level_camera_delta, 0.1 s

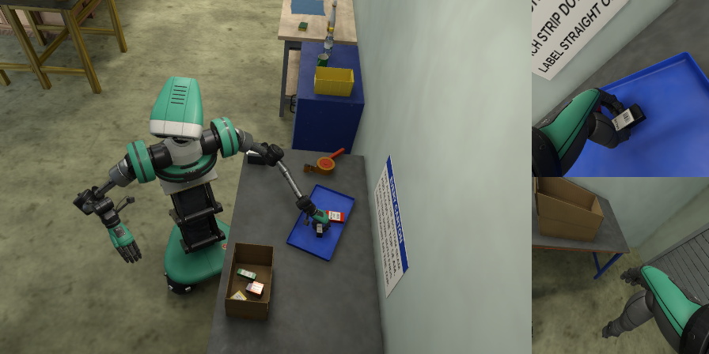R -515 1378 776, 0 100 0, 65 0 -76, 96, tips 15 -10 123, 21 104 124, 4 104 126, -12 105 122, -28 103 103. L 334 1657 1063, 0 100 0, -100 0 10, 26, tips 15 -26 124, 23 -67 125, 6 -67 125, -9 -40 61, -21 -40 56. Base. Camera 2457, 2 76 65, 100 -3 0

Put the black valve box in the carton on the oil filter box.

R500500500500500500499t500500500i500501500r500500500l500500500 L500500500500500500485t501485496i499508498m500508497r499500497l500500498 B500500500
